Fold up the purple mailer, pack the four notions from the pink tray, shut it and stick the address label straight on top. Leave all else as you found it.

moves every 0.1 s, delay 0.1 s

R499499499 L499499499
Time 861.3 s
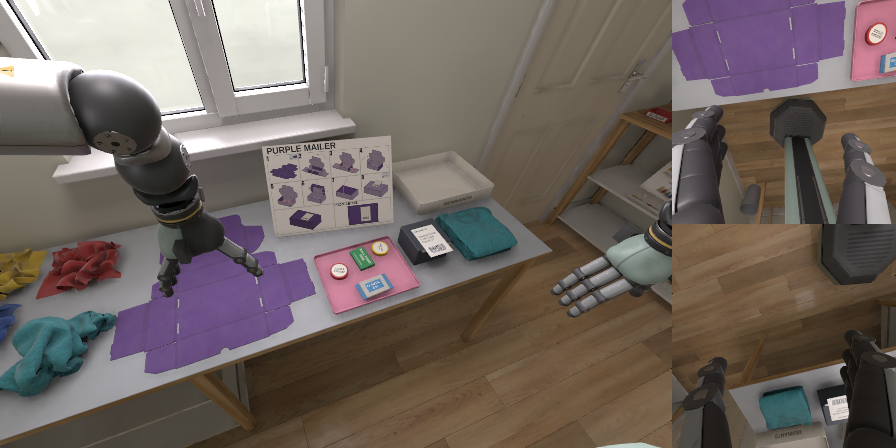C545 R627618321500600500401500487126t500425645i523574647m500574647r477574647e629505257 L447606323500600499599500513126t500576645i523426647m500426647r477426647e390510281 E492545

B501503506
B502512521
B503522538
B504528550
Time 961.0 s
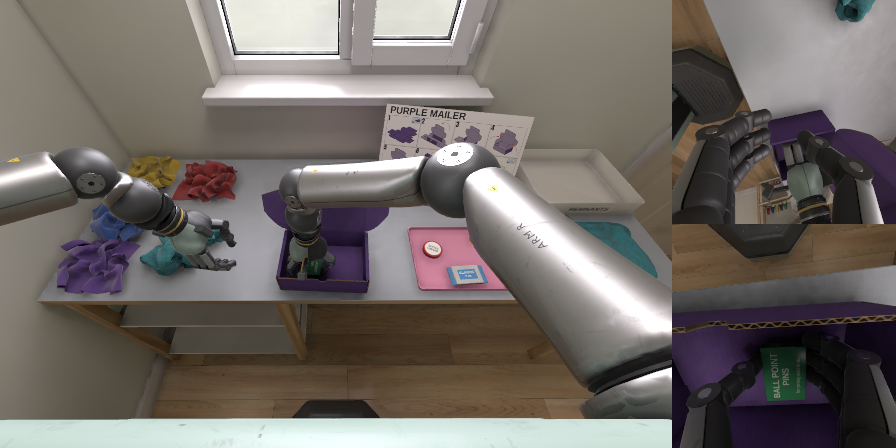C552 R484675346500600500400500504046t500468645i523528646m500531646r477530646e543567318 L437643339535593514521478595029t500524645i523477647m500477647r477477647e366552275 E500552

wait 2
Rt500508498i500498500m500495499r500496499
Rt500503500i500499500m500498500r500499500
R501498499t500499500i500501500m500501500r500501500
R502494499
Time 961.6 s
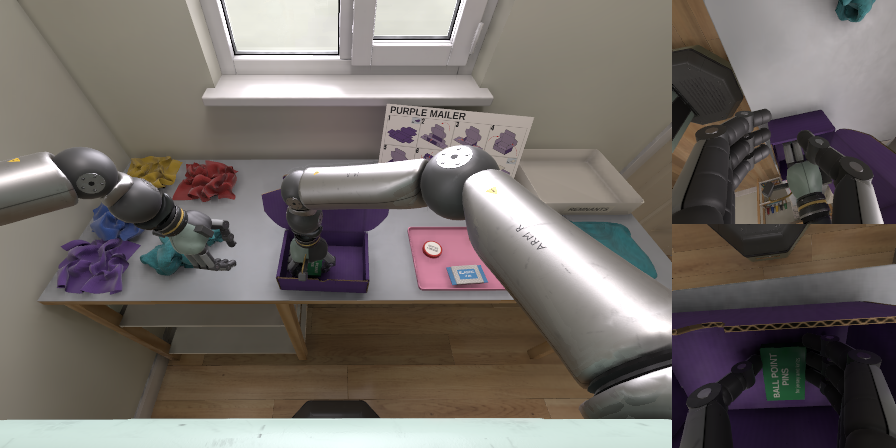C552 R484675346500600500400500504047t500467645i523529646m500531646r477531646e543567319 L437643339535593514521478595029t500524645i523477647m500477647r477477647e366552275 E500552

R503481498t500499500i500501500m500501500r500501500
R504467498i500501500m500501500r500501500
R506460499t500497500i500503500m500503500r500503500
R508459498t500493500i500508500m500507500r500507500
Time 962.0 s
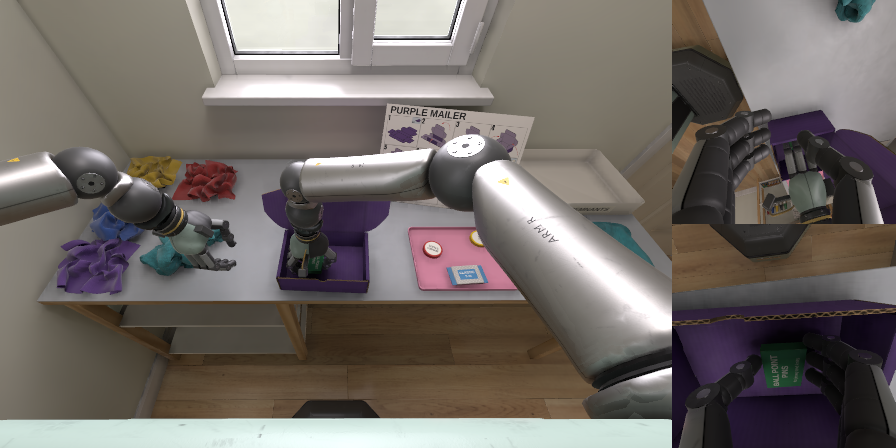C552 R485665346500600500400500504049t500466645i523530646m500533646r477532646e548560320 L437643339535593514521478595029t500524645i523477647m500477647r477477647e366552275 E500552

R515463498t500490500i500512500m500510500r500510500e515469504
R524470498501499500500t500489500i500513500m500512500r500512500e523469503
R536479497502497500500t500488500i500513500m500512500r500512500e536478502
R546487496502496501500t500488500i500512500m500512500r500512500e544487499
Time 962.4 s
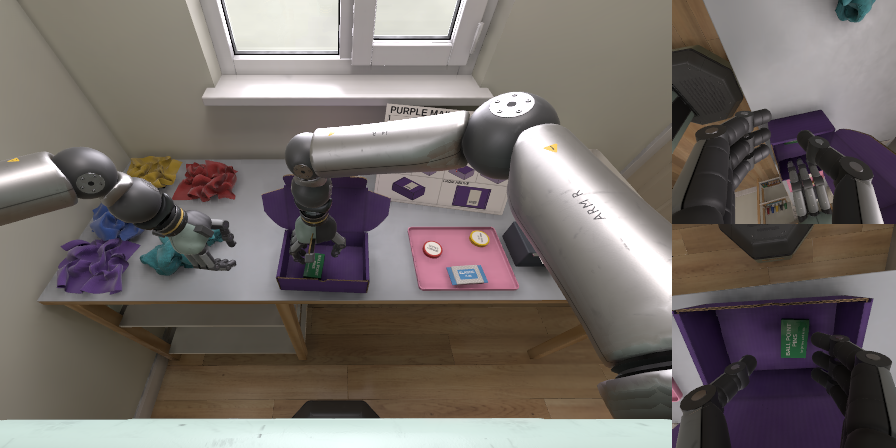C552 R493650346500600502400500502069t500457645i523542646m500543646r477542646e560547322 L437642339535593514521478595029t500524645i523477647m500477647r477477647e366552275 E500552

R554493497503495501500m500507500e552490496
R559497497503494501500m500504500e554493492
R561499500502493500500e555500488
R562500505502492500500
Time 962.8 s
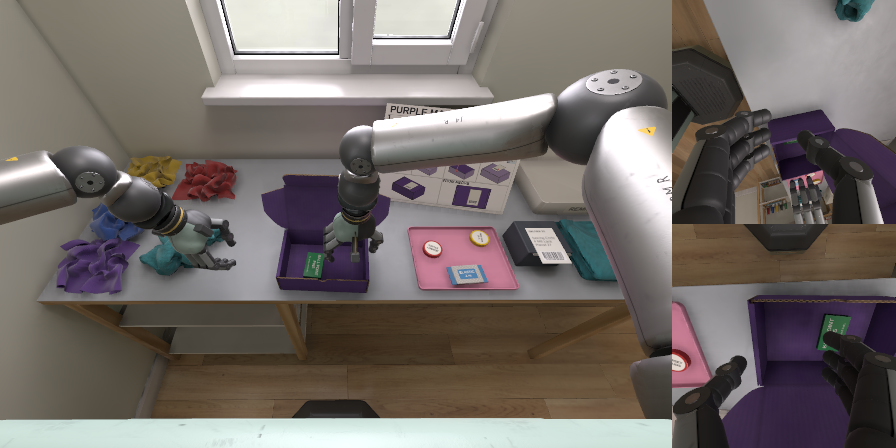C552 R517647345498600507400499494087t500447645i523551646m500552646r477552646e584545318 L437643339535593514521478595029t500524645i523477647m500477647r477477647e365553275 E500552

R562500510502491499500
R562499515502490498500
R562499518501489498500
R561499521500488498500e526493484
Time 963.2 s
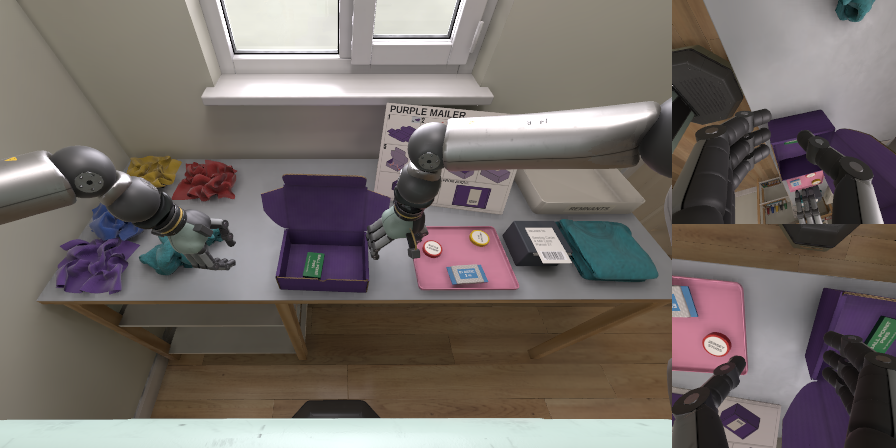C552 R544647351498599510402501479088t500447645i523552646m500552646r477552646e605543309 L437642339535593514521478595029t500524645i523477647m500477647r477477647e365552275 E500552

R561499524500488497500
R561499525500488497500
R562499524500488497500
R562499523500487497500
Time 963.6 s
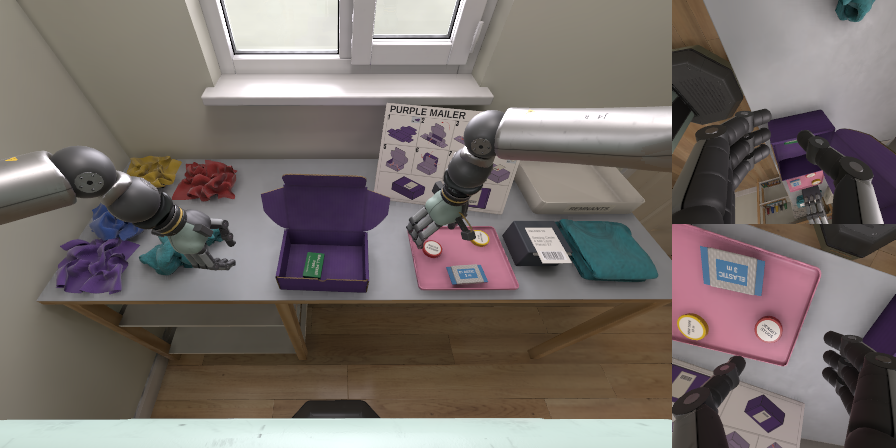C552 R574647363500600509409504460088t500446645i523552646m500552646r477552646e613541303 L437642339535593514521478595029t500524645i523477647m500477647r477477647e365552275 E500552

R560500524500487497500
R556501522500489497500
R549506516498492498500
R541511510496494500500e494517507
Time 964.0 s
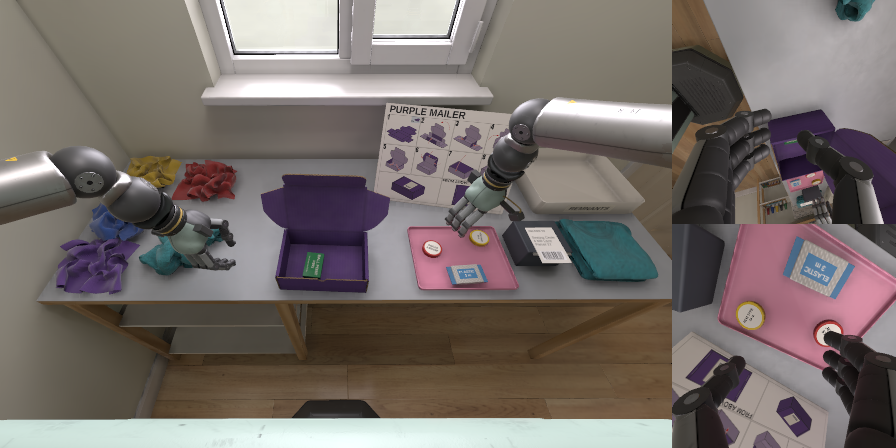C552 R599649373502600508417506445088t500446645i523552646m500552646r477552646e614543302 L437642339535593514521478595029t500524645i523477647m500477647r477477647e365552275 E500552

R534517505495497501500e489522510
R527519500494499501500e485524513
R515512499496500500500e487518510
R504503498
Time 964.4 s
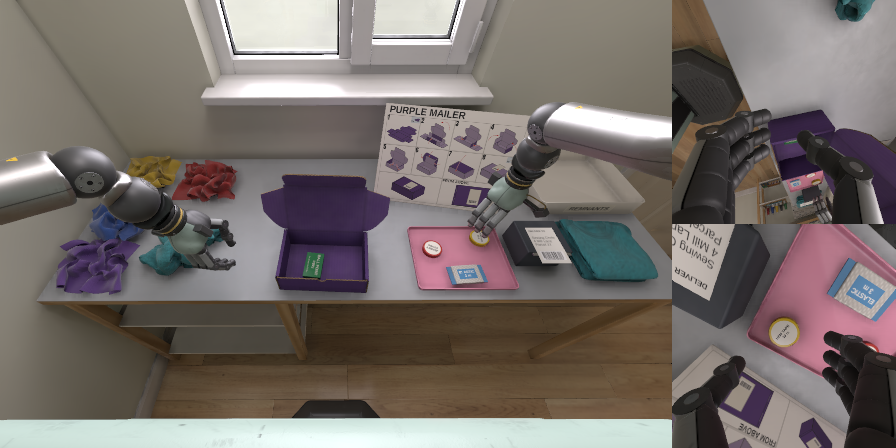C552 R610656373500600500418500442088t500446645i523552646m500552646r477552646e610552305 L437642339535593514521478595029t500524645i523477647m500477647r477477647e365552275 E500552

hold
hold
R500499499
hold
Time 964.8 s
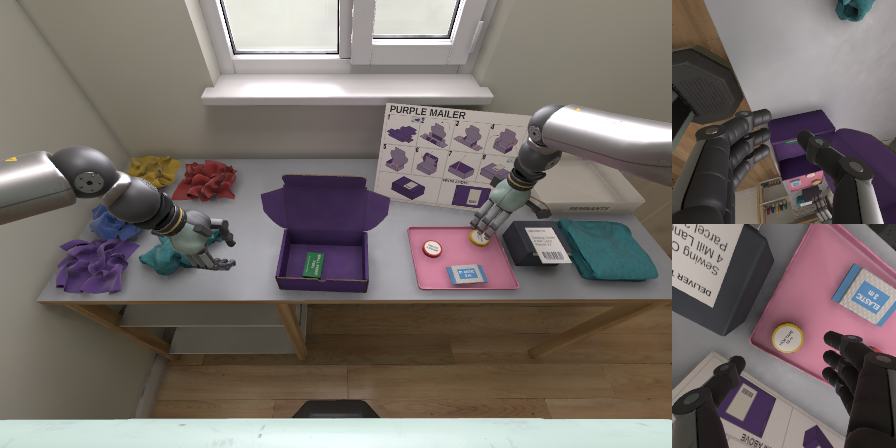C552 R610656374500600500418500442088t500446645i523552646m500552646r477552646e611552306 L437642339535593514521478595029t500524645i523477647m500477647r477477647e365552275 E500552

R499508499t500505500i500495501m500496500r500496500
R497521499500500501500t500508500i500492501m500493500r500493500
R496530498t500511500i500489500m500490500r500489500
R496531498499500501500t500510500i500488500m500489500r500488500
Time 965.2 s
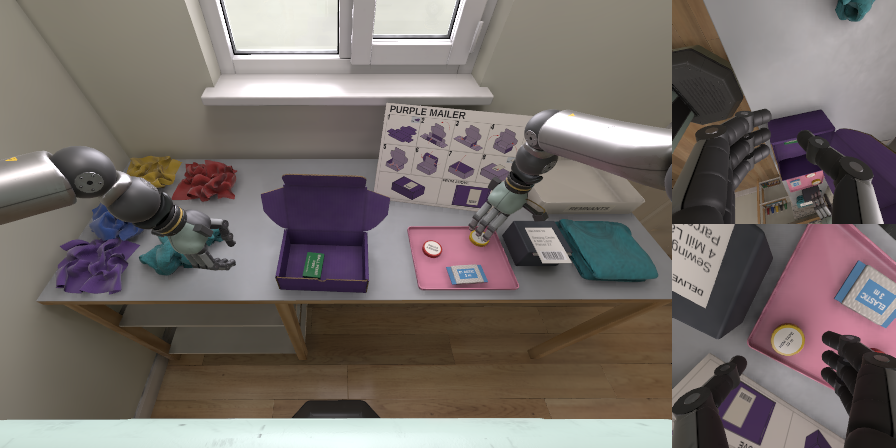C552 R609664373499600500418499443077t500452645i523545647m500546646r477546646e608557307 L437642339535593514521478595029t500524645i523477647m500477647r477477647e365552275 E500552

R497527499i500489500m500488500r500488500
R498520499t500505500i500489500m500488500r500488500
R499512499t500505500i500489500m500488500r500488500
Rt500507500i500495500m500495500r500495500
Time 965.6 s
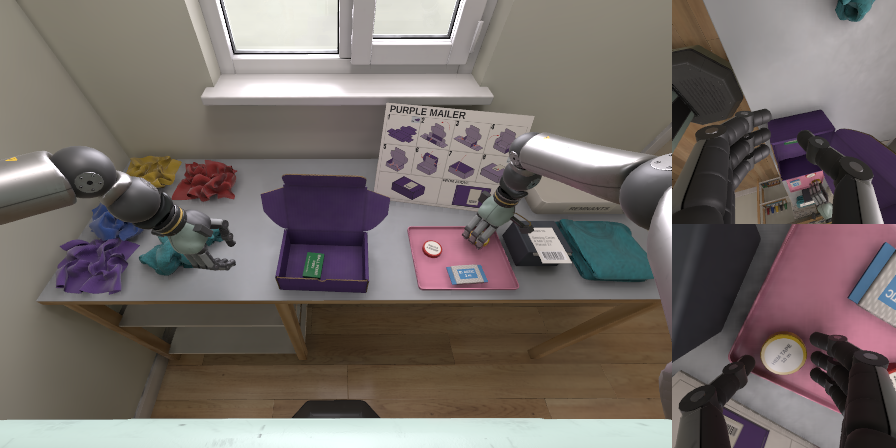C552 R609674373499600498418498443056t500459645i523532647m500533647r477532647e604564309 L437642339535593514521478595029t500524645i523477647m500477647r477477647e365552275 E500552

R500500498t500510500i500495500m500495500r500495500
Rt500502500i500499500m500499500r500499500
Rt500504499i500497499m500495499r500498499
Rt500507498i500496499m500492498r500497499
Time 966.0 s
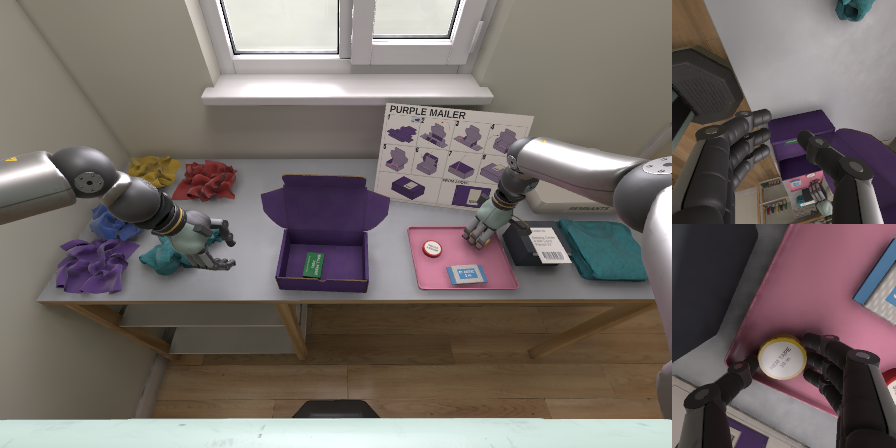C552 R609674373499600499418498443053t500462645i523528647m500533647r477529646e604564309 L437642339535593514521478595029t500524645i523477647m500477647r477477647e365552275 E500552

Rt500509498r500496499
Rt500511498i500495499m500490498r500495499
Rm500489498
Ri500495499m500488498r500497500
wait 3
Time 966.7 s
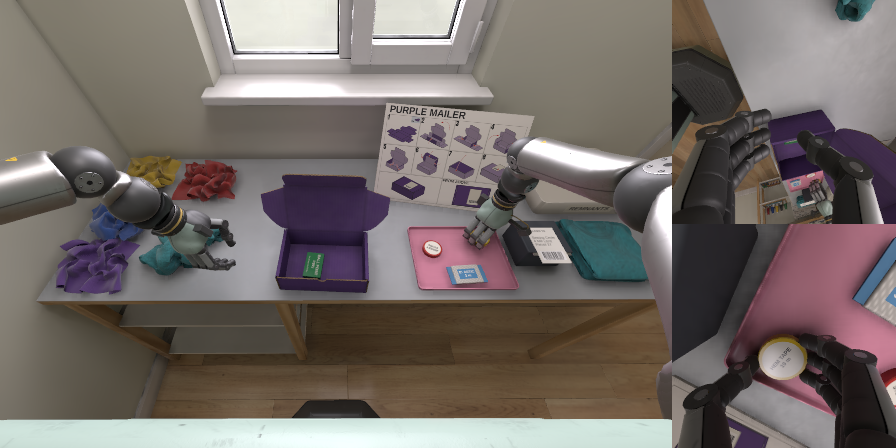C552 R609674373499600499418498443051t500464645i523525646m500532647r477524646e604564309 L437642339535593514521478595029t500524645i523477647m500477647r477477647e365552275 E500552

R500499498
hold
hold
R500485498501500500500
R500470498502500500500
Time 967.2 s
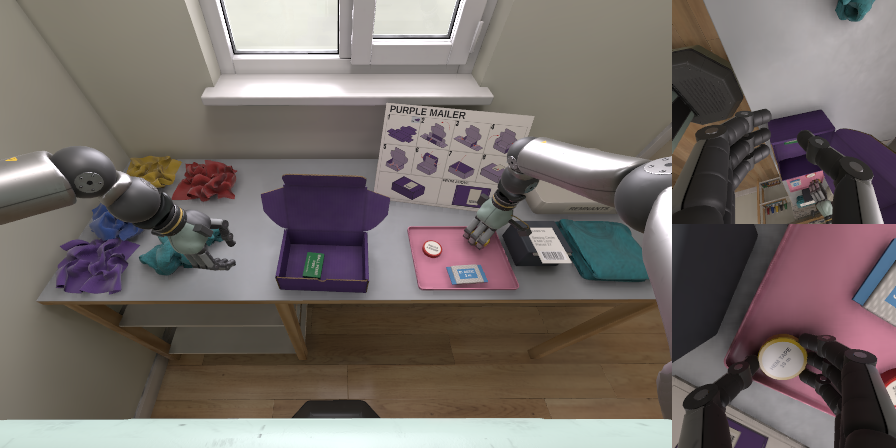C552 R609670373499600500418499443051t500464645i523525646m500532647r477524646e606562307 L437642339535593514521478595029t500524645i523477647m500477647r477477647e365552275 E500552

R500459498504500499500
R498456496505500498500
R490459494504502499500
R480466492504504500500
